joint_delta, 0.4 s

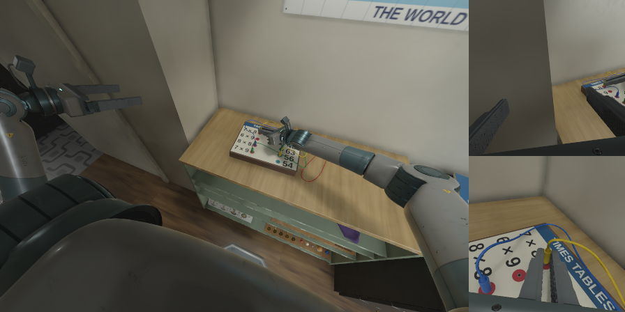R joints 68 16 -97 77 -138 15 -148, 748 145 878, 48 73 -49, 84 -54 1, 11. L joints -19 44 70 130 -90 79 -10, 417 562 1174, 91 -22 -36, -22 -97 4, 128. Torso joints 754. Base. Camera 121 32 1471, 55 24 -80, 40 -92 0

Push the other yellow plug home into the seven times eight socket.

R489491490474501483495489 L501502496498498498500500 B500500500
